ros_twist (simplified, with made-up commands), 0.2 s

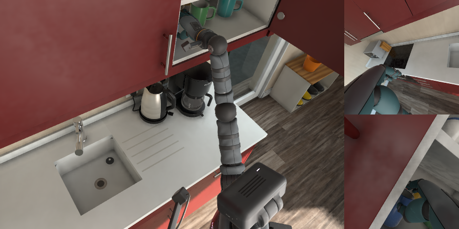R 386 -581 864, 48 -41 -77, 44 -65 62, 51, tips 17 51 120, 22 114 121, 4 118 123, -14 117 118, -36 121 88. L 370 185 827, 0 0 -100, -100 0 0, 96, tips 15 12 123, 21 -106 124, 4 -106 125, -13 -107 122, -28 -104 102. Camera 319 309 1484, 2 -63 -78, -98 -16 10

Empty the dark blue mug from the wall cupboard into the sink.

right_twist: {linear: {x: 0.000, y: -0.002, z: -0.002}, angular: {x: 0.00, y: 0.00, z: 0.00}}
right_gripper: {position: 0.050}
right_thumb: {thumb_x: 0.000, thumb_y: 0.000, thumb_z: 0.000}
right_index: {index_x: 0.000, index_y: 0.000, index_z: 0.000}
right_middle: {middle_x: 0.000, middle_y: 0.000, middle_z: 0.000}
right_ring: {ring_x: 0.000, ring_y: 0.000, ring_z: 0.000}
right_little: {little_x: 0.000, little_y: 0.000, little_z: 0.000}
left_twist: {linear: {x: 0.000, y: 0.000, z: 0.000}, angular: {x: 0.00, y: 0.00, z: 0.00}}
left_gripper: {position: 0.096}
left_thumb: {thumb_x: 0.000, thumb_y: 0.000, thumb_z: 0.000}
left_index: {index_x: 0.000, index_y: 0.000, index_z: 0.000}
left_middle: {middle_x: 0.000, middle_y: 0.000, middle_z: 0.000}
left_ring: {ring_x: 0.000, ring_y: 0.000, ring_z: 0.000}
left_little: {little_x: 0.000, little_y: 0.000, little_z: 0.000}
